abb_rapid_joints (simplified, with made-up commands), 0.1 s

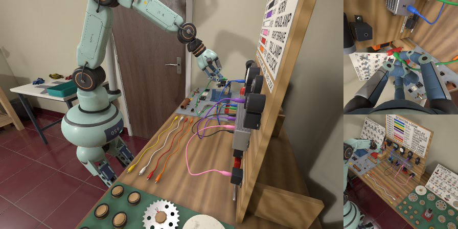R joints -20 14 102 -16 17 -140, 586 200 1097, 62 18 -76, -78 19 -59, 18, tips 0 28 102, 11 -1 143, -12 0 143. Torso joints 268. Base. Camera 658 -554 1305, -35 80 -48, 92 38 -4
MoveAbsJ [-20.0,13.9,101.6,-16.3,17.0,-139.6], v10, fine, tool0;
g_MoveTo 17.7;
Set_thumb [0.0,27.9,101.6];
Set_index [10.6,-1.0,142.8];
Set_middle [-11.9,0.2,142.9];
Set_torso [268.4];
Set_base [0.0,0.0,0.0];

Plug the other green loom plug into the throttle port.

MoveAbsJ [-18.3,16.6,92.9,-11.1,22.2,-145.5], v400, fine, tool0;
g_MoveTo 2.9;
Set_thumb [0.0,28.0,101.5];
Set_index [-6.7,-2.1,133.4];
Set_middle [5.4,-1.4,133.6];
Set_base [0.2,0.0,0.0];
